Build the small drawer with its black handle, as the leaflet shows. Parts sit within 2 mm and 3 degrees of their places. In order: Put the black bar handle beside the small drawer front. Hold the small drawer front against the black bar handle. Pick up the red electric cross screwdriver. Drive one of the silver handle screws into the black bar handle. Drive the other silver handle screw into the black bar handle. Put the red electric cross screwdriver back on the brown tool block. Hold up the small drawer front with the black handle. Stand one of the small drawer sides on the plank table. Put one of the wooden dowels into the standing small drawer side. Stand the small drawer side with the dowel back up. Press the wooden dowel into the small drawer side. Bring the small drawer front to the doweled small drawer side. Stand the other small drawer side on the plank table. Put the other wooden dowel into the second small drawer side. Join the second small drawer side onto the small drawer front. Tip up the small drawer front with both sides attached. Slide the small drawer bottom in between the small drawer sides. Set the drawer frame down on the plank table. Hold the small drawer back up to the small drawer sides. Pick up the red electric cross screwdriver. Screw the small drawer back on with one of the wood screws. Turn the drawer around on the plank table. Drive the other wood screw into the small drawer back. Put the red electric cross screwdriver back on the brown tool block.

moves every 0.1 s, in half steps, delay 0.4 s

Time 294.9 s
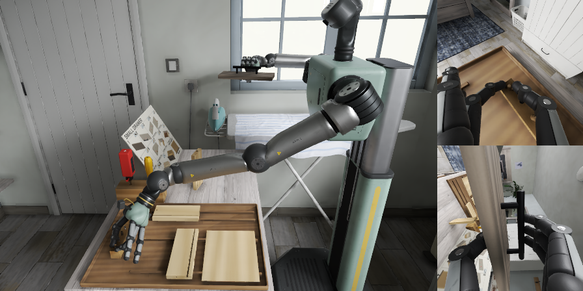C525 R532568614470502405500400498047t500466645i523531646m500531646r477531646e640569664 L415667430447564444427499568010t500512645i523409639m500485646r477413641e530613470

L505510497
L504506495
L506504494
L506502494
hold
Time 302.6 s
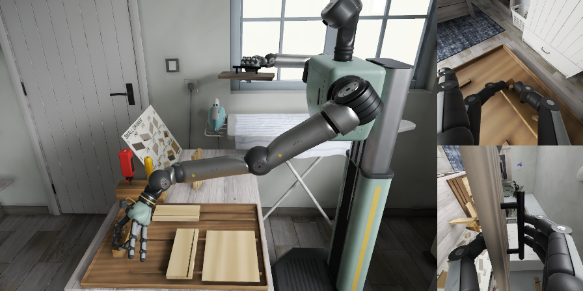C525 R532568614470502405500400498047t500466645i523531646m500531646r477531646e640569664 L417667431447564445427499568013t500516644i523404634m500485646r477399631e532615470

hold
hold
hold
hold
hold
hold
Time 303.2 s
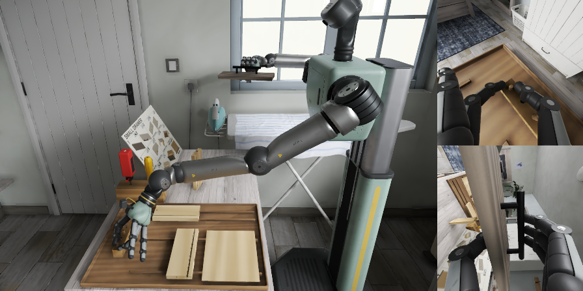C525 R532568614470502405500400498047t500466645i523531646m500531646r477531646e640569664 L417667431447564445427499568013t500516644i523404634m500485646r477399631e532615470

hold
hold
hold
hold
hold
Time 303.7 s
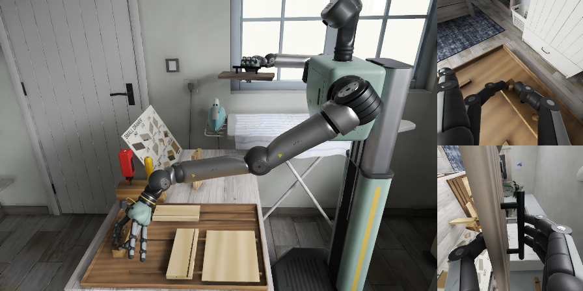C525 R532568614470502405500400498047t500466645i523531646m500531646r477531646e640569664 L417667431447564445427499568013t500516644i523404634m500485646r477399631e532615470

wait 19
L504500500
L505500501
hold
L503500501
Lt500499500m500502500
Lt500496499i500498498m500507498r500502502
Li500501500m500508498r500505504
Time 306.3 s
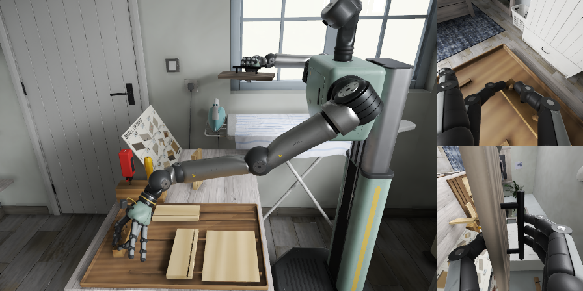C525 R532568614470502405500400498047t500466645i523531646m500531646r477531646e640569664 L417667431447564445427499568013t500516644i523404634m500485646r477399631e532616470

Li500502501r500506505
Li500501501r500506505
Li500499500r500505504
Li500499499
hold
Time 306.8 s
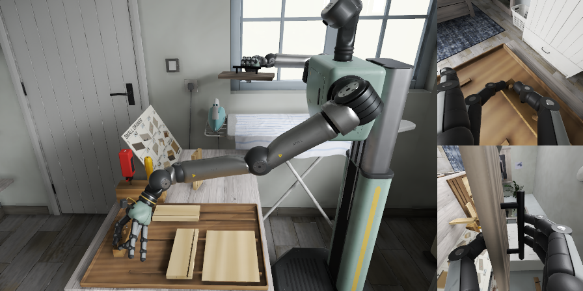C525 R532568614470502405500400498047t500466645i523531646m500531646r477531646e640569664 L417667431447564445427499568011t500515644i523407637m500486646r477402634e532615470

Li500502501
Li500504502
Li500505503
Li500505503r500501500
Li500505503
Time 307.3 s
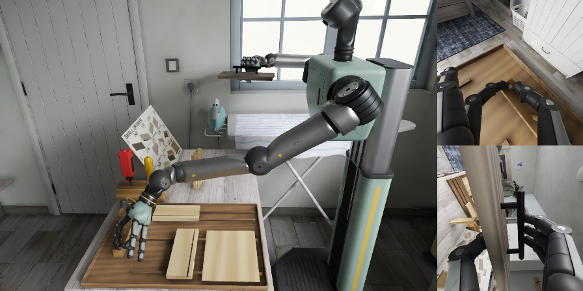C525 R532568614470502405500400498047t500466645i523531646m500531646r477531646e640569664 L417667431447564444427499568011t500515644i523409638m500486646r477408638e532615471

hold
Li500502501r500504503
Lr500506504
Li500501500r500505503
Lr500501500
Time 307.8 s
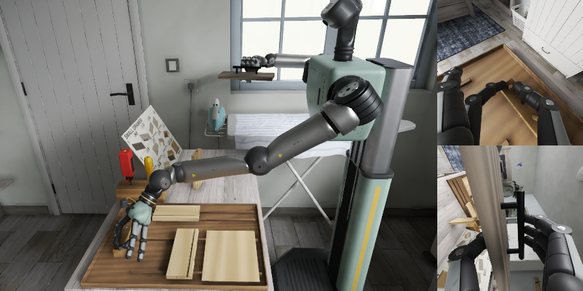C525 R532568614470502405500400498047t500466645i523531646m500531646r477531646e640569664 L417667431447564444427499568011t500515644i523416642m500486646r477410639e532615471

Lr500500499
Lr500501501
Lr500503502
hold
Lr500501500
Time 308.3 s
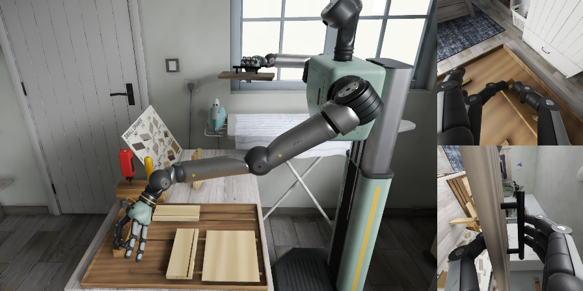C525 R532568614470502405500400498047t500466645i523531646m500531646r477531646e640569664 L417667431447564444427499568011t500515644i523418643m500486646r477415642e532615471

hold
hold
Lr500501500
hold
hold
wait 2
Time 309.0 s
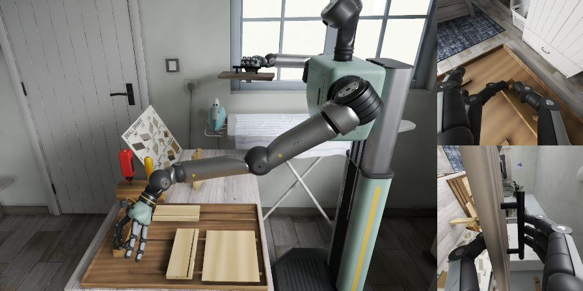C525 R532568614470502405500400498047t500466645i523531646m500531646r477531646e640569664 L417667431447564444427499568011t500515644i523418643m500486646r477417642e532615471

hold
hold
Rr500479493
hold
hold
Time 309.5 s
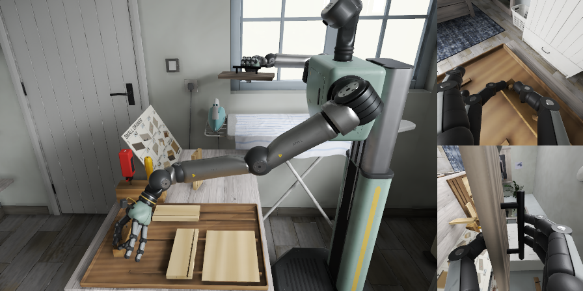C525 R532568614470502405500400498047t500466645i523531646m500531646r477531646e640569664 L417667431447564444427499568011t500515644i523418643m500486646r477418643e532615471

hold
Rr500480494
hold
hold
hold
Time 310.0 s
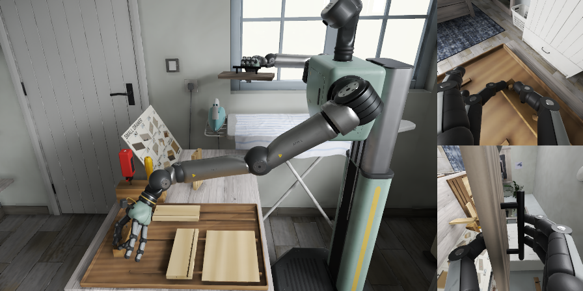C525 R532568614470502405500400498047t500465645i523530646m500530646r477530646e640569664 L417667431447564445427499568011t500515644i523418643m500486646r477418643e532615471

hold
hold
hold
hold
hold
hold
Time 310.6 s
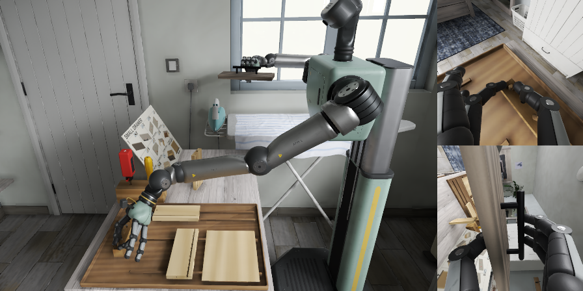C525 R532568614470502405500400498047t500465645i523530646m500530646r477530646e640569664 L417667431447564445427499568011t500515644i523418643m500486646r477418643e532615471

hold
hold
hold
hold
hold
hold
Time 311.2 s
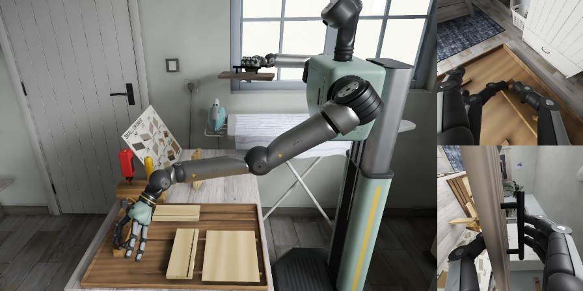C525 R532568614470502405500400498047t500465645i523530646m500530646r477530646e640569664 L417667431447564445427499568011t500515644i523418643m500486646r477418643e532615471

hold
hold
hold
hold
hold
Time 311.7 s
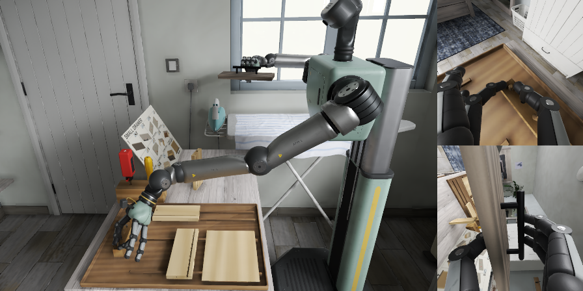C525 R532568614470502405500400498047t500465645i523530646m500530646r477530646e640569664 L417667431447564445427499568011t500515644i523418643m500486646r477418643e532615471

hold
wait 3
L503498501t500494498i500501500m500510496
Lt500493497i500502501m500512495r500502501
Li500503502r500503502
Lt500499500i500503502m500503499r500504502
